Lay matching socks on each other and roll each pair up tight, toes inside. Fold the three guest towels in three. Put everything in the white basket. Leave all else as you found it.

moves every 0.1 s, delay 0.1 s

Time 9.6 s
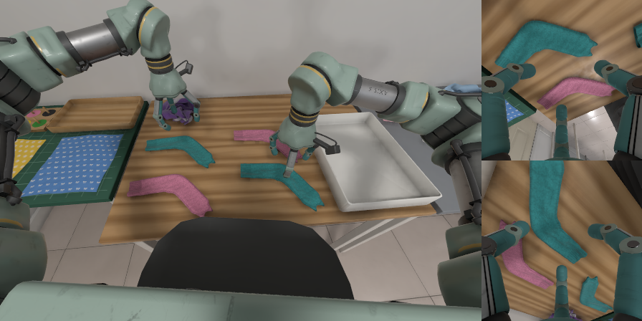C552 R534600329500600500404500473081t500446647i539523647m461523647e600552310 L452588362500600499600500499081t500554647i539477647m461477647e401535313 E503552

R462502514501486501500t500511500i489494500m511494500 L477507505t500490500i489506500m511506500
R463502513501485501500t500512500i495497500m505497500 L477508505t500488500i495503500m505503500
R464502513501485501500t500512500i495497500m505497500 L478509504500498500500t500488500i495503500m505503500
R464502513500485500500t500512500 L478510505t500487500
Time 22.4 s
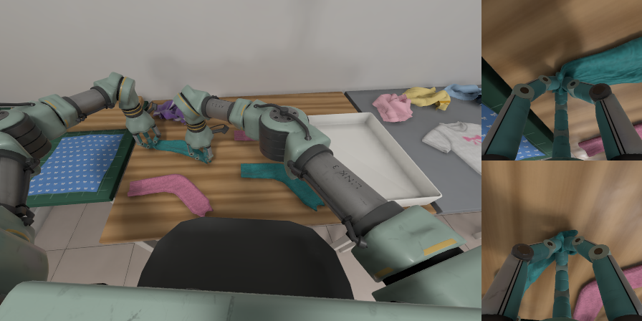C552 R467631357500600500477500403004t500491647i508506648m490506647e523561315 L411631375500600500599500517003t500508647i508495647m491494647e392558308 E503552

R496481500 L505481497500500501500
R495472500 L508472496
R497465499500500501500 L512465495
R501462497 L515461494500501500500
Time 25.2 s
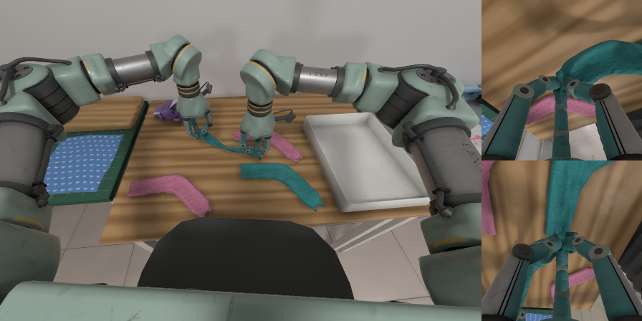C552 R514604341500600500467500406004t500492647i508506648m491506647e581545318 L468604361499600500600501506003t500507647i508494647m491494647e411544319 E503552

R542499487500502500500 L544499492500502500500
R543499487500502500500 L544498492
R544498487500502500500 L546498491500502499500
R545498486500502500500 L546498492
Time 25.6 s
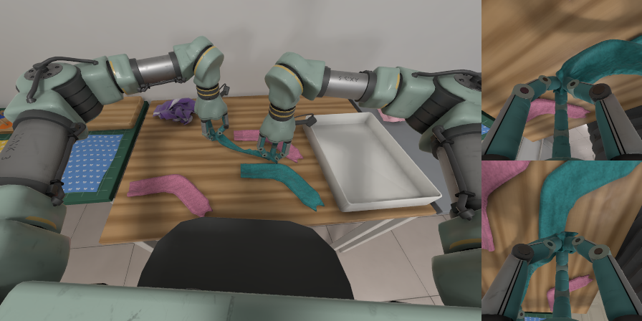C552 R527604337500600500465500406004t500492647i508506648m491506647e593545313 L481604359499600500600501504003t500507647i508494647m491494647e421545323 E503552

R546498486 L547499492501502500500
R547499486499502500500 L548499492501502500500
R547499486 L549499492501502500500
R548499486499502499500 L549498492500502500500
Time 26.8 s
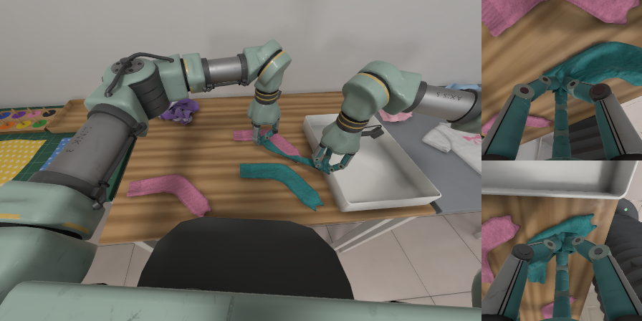C552 R562605329500600500462500408004t500492647i508506648m491506647e623545293 L517605355500600500600500500003t500507647i508494647m491494647e452545327 E503552

hold
hold
hold
R498499500 L498499498
R497499500
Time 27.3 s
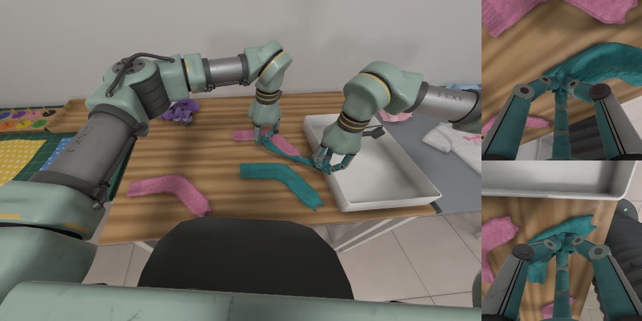C552 R563604329500600500462500408004t500492647i508506648m491506647e623545293 L517605355500600500600500500003t500507647i508494647m491494647e452545327 E503552

hold
L498499499
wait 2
R499501498 L499501499
R498504498 L498504498
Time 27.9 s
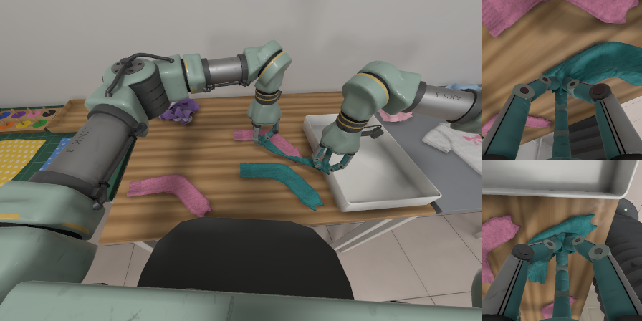C552 R562605329500600500461500408004t500492647i508506648m491506647e623545293 L517605354500600500600500500003t500507647i508494647m491494647e452545327 E503552

R498508497 L498508497e502511501
R497511497 L498511496
R497513496 L497514496
R496515495 L497516495
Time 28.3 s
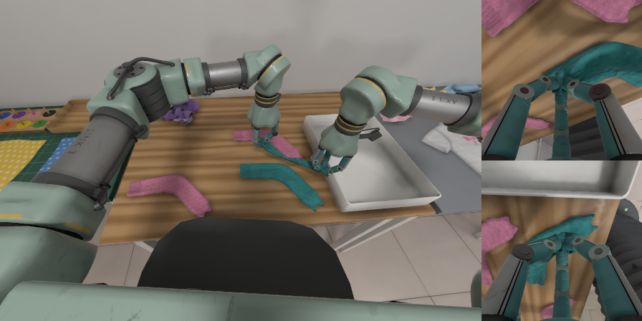C552 R562607329500600499461499408004t500492647i508506648m491506647e622546293 L517607354500600500600500500003t500507647i508494647m491494647e452548327 E503552

R496516494 L496517495
R496516494 L496516494
R496516494 L496516494
R495516493 L496516493
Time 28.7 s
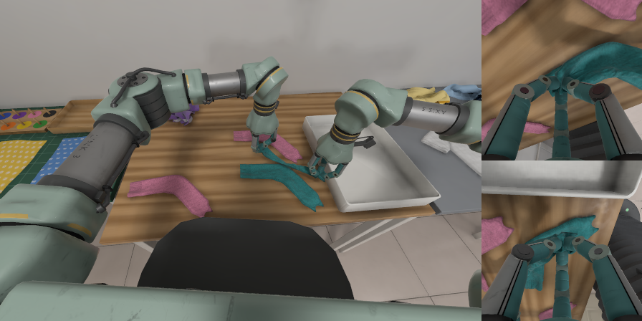C552 R561613327500600499462499408004t500492647i508506648m491506647e622550294 L516613353500600500600500500003t500507647i508494647m491494647e450552327 E503552

R495516493 L496516493
R495516492 L496515493
R495516492 L495516492
R495515491 L495515491
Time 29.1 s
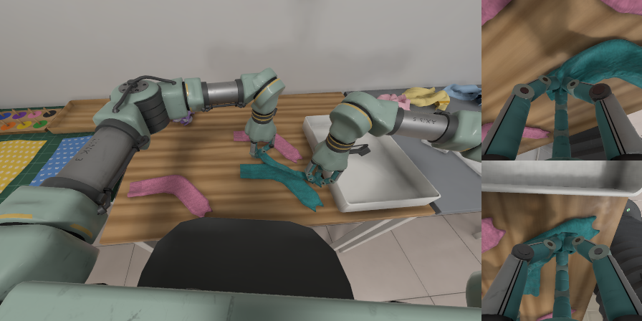C552 R560618325500600499461499408004t500492647i508506648m491506647e622553294 L515618351500600500600500500003t500507647i508494647m491494647e449556327 E503552

R494515490 L494515490
R494514490 L493514490
R493514490 L493514490
R493513489 L493513489
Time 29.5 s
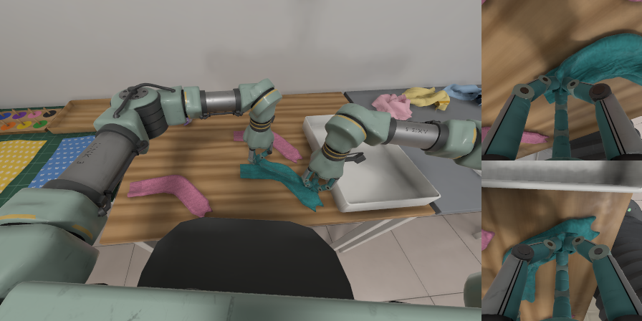C552 R559623323500600500462500408004t500492647i508506648m491506647e622557294 L514623349500600500600500500003t500507647i508494647m491494647e447559327 E503552

R493512489 L493512489
R494510489 L493511489
R494508490 L494509490
R495506493 L495506492
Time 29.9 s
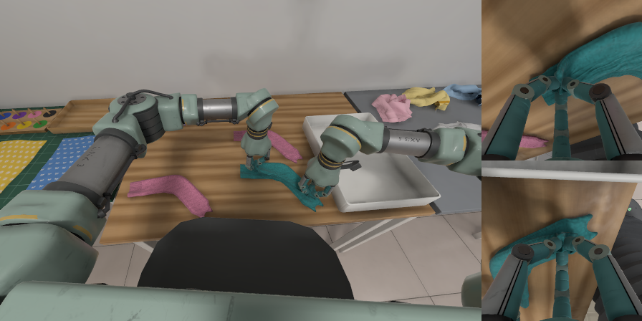C552 R557628320500600499462499408004t500492647i508506648m491506647e621560294 L512628346500600500600500500003t500507647i508494647m491494647e444562327 E503552

R496504495 L497503494
hold
L499500498
hold
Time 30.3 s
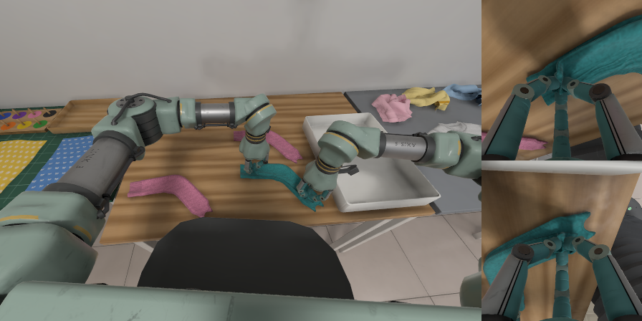C552 R556630318500600500462500408004t500492647i508506648m491506647e621561294 L511630344500600500600500500003t500507647i508494647m491494647e443564326 E503552

L499499499
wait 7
R499499499t500517490 L499500499m521513485
R499500499t500510493i485490489m514491490 Lt500490493i486509489m514509489
R500501499t500494498i502500496m498500496 L499501499t500507498i502500496m498500496
R500501498t500482500i515508499m486507499 L498501499t500519500i515492499m486493499
Rt500480500i518510500m484510500 L496500499t500522501i517490501m483491501
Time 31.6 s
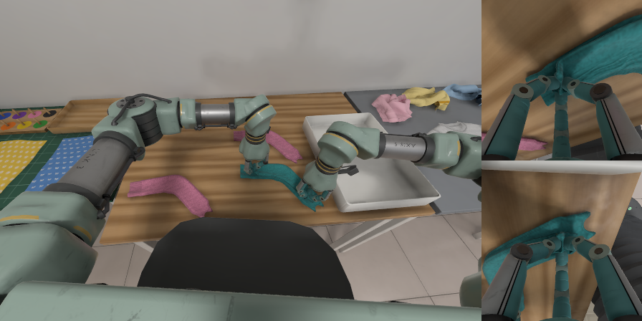C552 R556630318500600500461500408005t500490646i508505647m490505646e621562294 L511630344500600500600500500004t500508646i509495646m491494646e443564326 E503552

R500500497t500481501i518511501m484510502 L495500499t500518501i517490502m484491502
R500499497t500493500i509505501m492505501 L495499499t500507500i508495501m492495501
Ri503501500m498501500 L495499499t500501500
R501498497t500502500i499499500 L495499499
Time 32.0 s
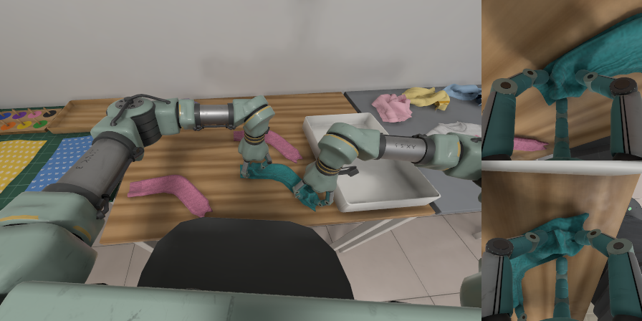C552 R556630318500600500461500408045t500469646i526515646m474515647e621562294 L510630344500600500600500500043t500530646i525485647m475486647e442564326 E503552

L494499499i499501500
R501499497i499500500 L494499499
L494499499
R500499498 L495498499
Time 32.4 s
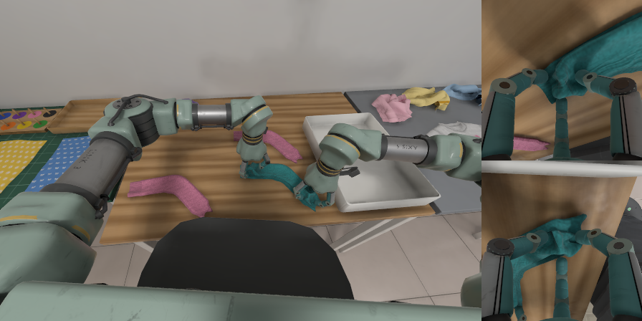C552 R557630317500600500462500408043t500471646i525514646m475515646e622562293 L509631344500600500600500500043t500529647i525485647m475485647e441564326 E503552

R500499498 L495498499
R501498497 L495498499
L495498499
R500496498 L496497499
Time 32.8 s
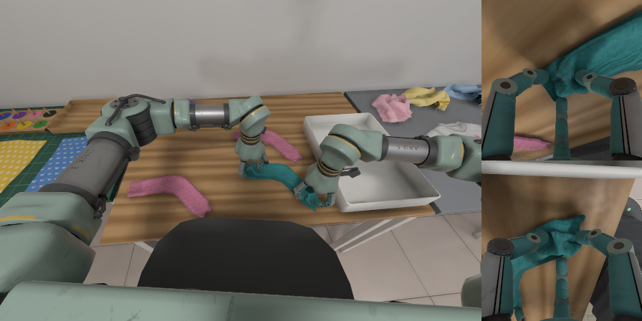C552 R557630317500600500462500408043t500471646i525515646m475515646e622562293 L507630344500600500600500500043t500529647i525486647m475485647e440564326 E503552

R500495498 L497495499
R499492499 L498492499
R499489499 L499489499
R499485499 L499485499
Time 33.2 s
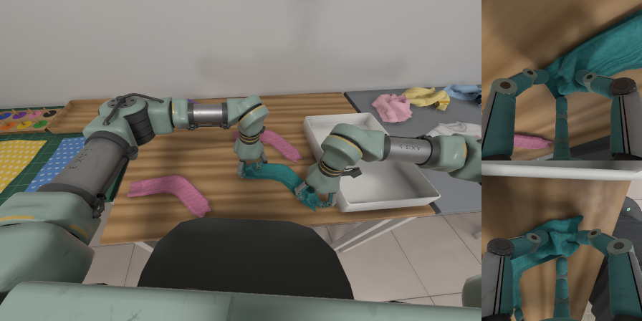C552 R557630316500600500461500408043t500471646i525515646m475515646e622561293 L506630344500600500600500500043t500529647i525486647m475485647e439564326 E503552

R499482499 L499482499
R499481498 L499480499
R499481499 L499481499
R499486499 L499486499
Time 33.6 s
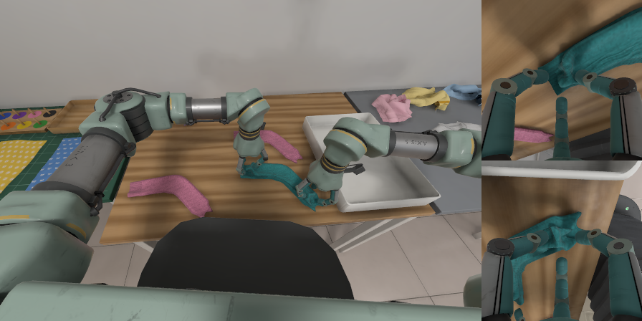C552 R557625316500600500461500408043t500471646i525515646m475515646e623559293 L506625344500600500600500500043t500529647i525486647m475485647e439560326 E503552

hold
hold
hold
hold
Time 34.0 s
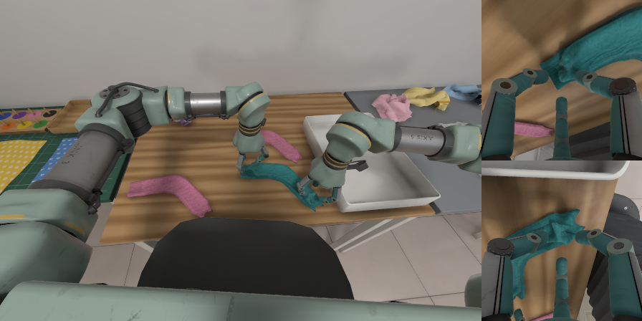C552 R557621315500600500461500408043t500471646i525515646m475515646e623556291 L507621343500600500600500499043t500529647i525486647m475485647e439557327 E503552

R499497504t500504500i496498500m504498500 L498498504t500499500i499501500m501501500
R498495510 L497496509501500500500t500495499i493504498m507504498
R497494518t500502500i499499500m501499500 L496495517t500497500i497502500m503502500
R496493524t500504499i494497498m505497498 L495494522502499500500t500496499i495503498m505503498
R495494529t500501500i499499500m501499500 L494494528t500491497i489506496m511506496
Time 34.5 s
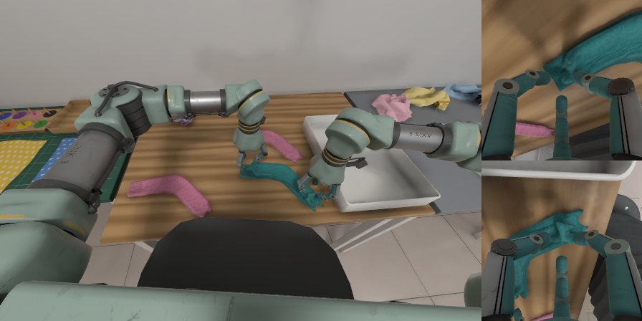C552 R557621319500600500462500408036t500474646i522513646m478513646e622556294 L506621346500600500600500500034t500526646i521488646m478487646e438557327 E503552

R495494533501500500500t500505499i493496498m506496498 L494494531502499499500t500498499i497501499m503502499
R495495535t500510496i488493495m512493495 L493495533502499499500t500494498i492505497m508505497
R495496536t500499501i502501501m499501501 L493496533502499499500t500504502i507496503m494497503
R495497536 L493497534502499499500
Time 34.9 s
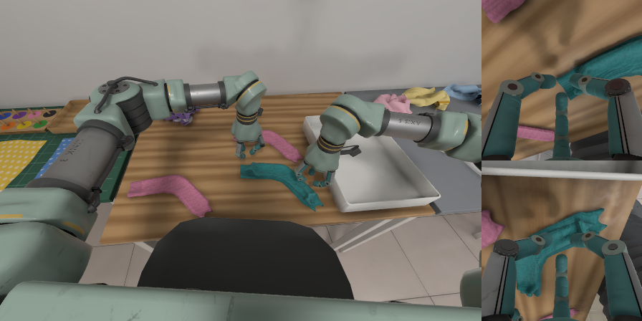C552 R556620329500600500461500408024t500479645i516510645m483510644e618555297 L504620355500600502600500501022t500521644i515491644m484491644e440556327 E503552

R494498535 L493498534503499499500i507496503
R495499535i504502501 L493499533t500502501
R494501535t500499500 L493501533
R495503535 L493503533502500499500
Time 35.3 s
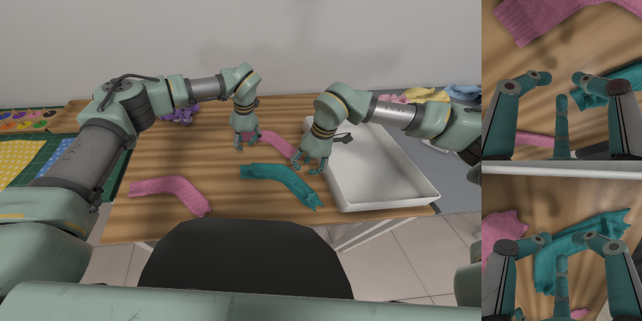C552 R555619339500600500461500408032t500476647i521512646m479512646e613553300 L503619365501600504600499501032t500524646i521488646m479488646e442554327 E503552

R495505535 L493505533502499499500
R495508535 L493508532503499499500
R495510534 L493511532
R495512532 L493512530
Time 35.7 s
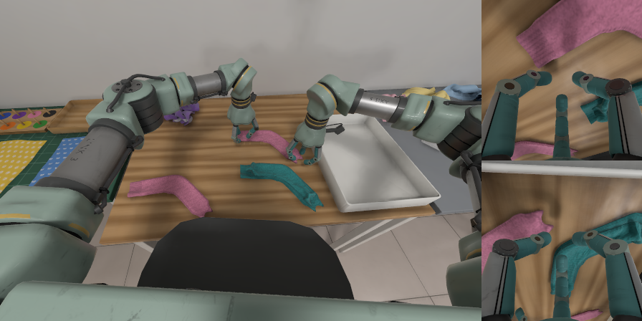C552 R554620350500600500461500408033t500475647i521512646m479512646e607554305 L502620376502600505600498502033t500525647i521488646m479488646e447554327 E503552

R495512529 L494512528502500499500
R496510524 L495510523
R497508519 L496508517502499499500
R498505512 L497505510
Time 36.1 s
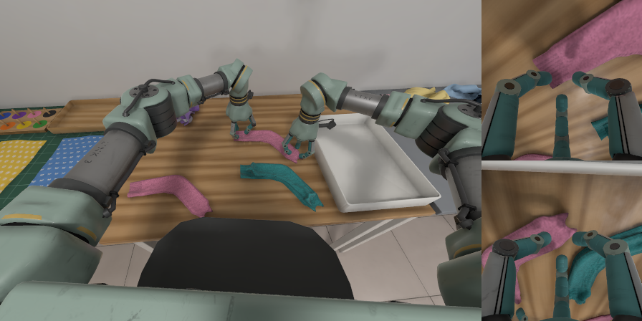C552 R552624359500600500461500408033t500475647i521512646m479512646e601556309 L500624385502600507600497502033t500525647i521488646m479488646e454557326 E503552

hold
R499500501
hold
hold
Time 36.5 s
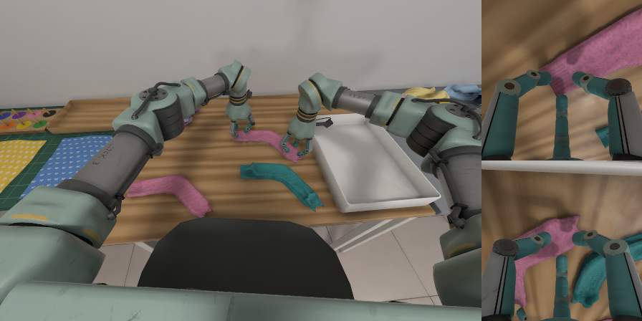C552 R552626363500600500461500408033t500475647i521512646m479512646e599557310 L499626388503600508600497503033t500525647i521488646m479488646e457558326 E503552

hold
hold
L498498497
hold
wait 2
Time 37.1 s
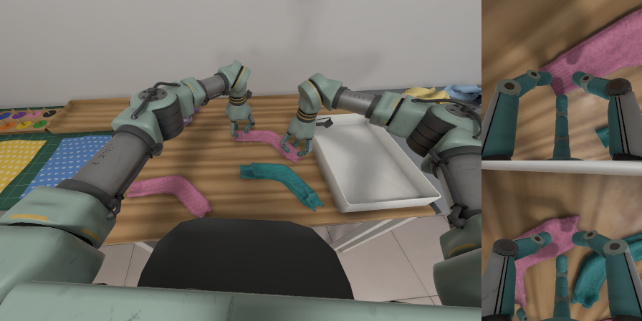C552 R551627364500600500461500408033t500475647i521512646m479512646e598558311 L498627389503600508600497504033t500525647i521488646m479488646e457559326 E503552

hold
R499500499 L498500497
R499502499 L498502497499500501500
R499504499 L497504498497500501500
R499506499 L497505498496500501500
R500506499 L497506499496500501500
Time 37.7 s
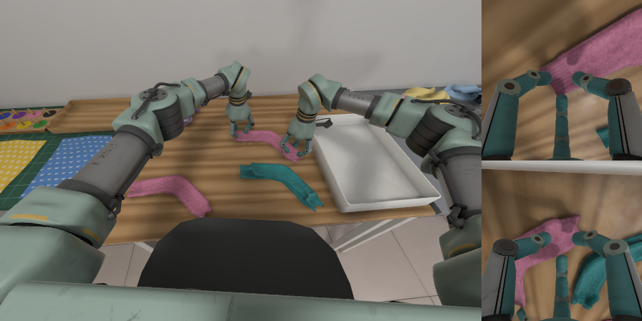C552 R552627363500600500461500408033t500475647i521512646m479512646e598557310 L499627388502600507600498503033t500525647i521488646m479488646e458559326 E503552

R500506499 L498506498497501501500
R499506499 L498506497497500501500
R499506499500501500500 L498506496498500501500
R499506499 L498506495
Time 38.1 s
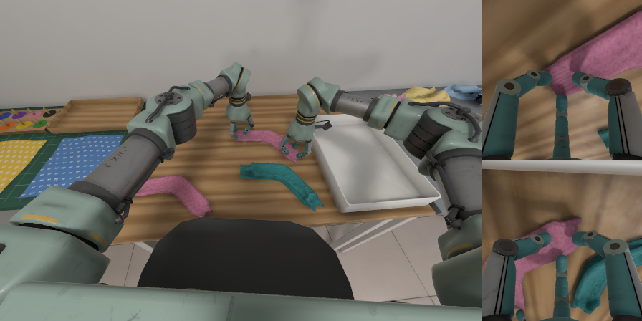C552 R551630364500600500461500408033t500475647i521512646m479512646e598560311 L498630390501600503600499504033t500525647i521488646m479488646e465561325 E503552

R499506499 L498506495
R499505499 L498504495e519507495
R499503499 L498502495
hold
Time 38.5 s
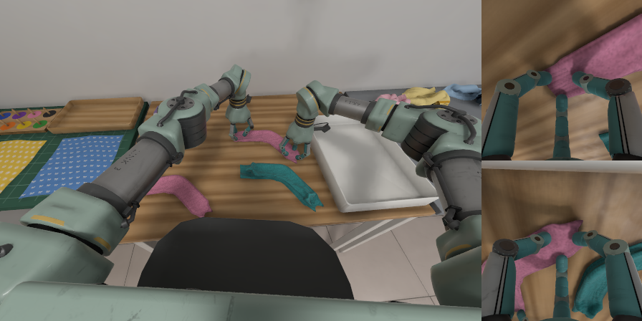C552 R551632364500600500461500408033t500475647i521512646m479512646e597561311 L498632390501600502600499504033t500525647i521488646m479488646e470562323 E503552

hold
hold
hold
hold
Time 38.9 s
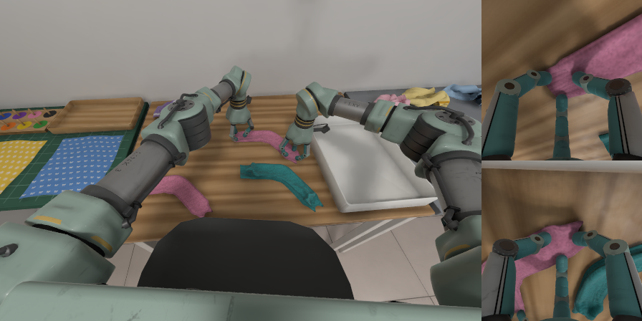C552 R551633364500600500461500408033t500475647i521512646m479512646e597562312 L498633389500600502600499504033t500525647i521488646m479488646e471564323 E503552

Rt500505500i496498500m504498500 Lt500495500i496502500m504502500
R499500499 L498500496
R499501499t500505500m504497500 Lt500495500i496502500
Rt500505500i496498500m504497500 Lt500495500i496502500m504502500
Rt500505500i496498500m504497500 L498501495t500495500i496502500
